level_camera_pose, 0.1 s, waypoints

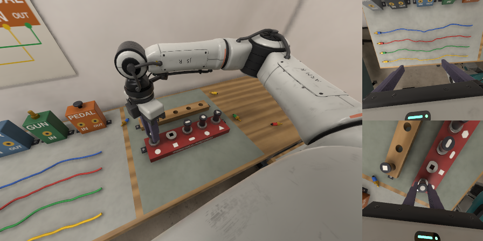R -103 362 275, 0 100 0, 69 0 -73, 34. L -557 155 -41, 0 100 0, 88 0 47, 128. Base. Head -28 46. Camera 437, 0 72 69, 100 0 0
R474591319500600500569500427034 L361539240500600500588500547128 B500500500 E500500

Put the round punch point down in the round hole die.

R474591319500600500569500428052 E502500
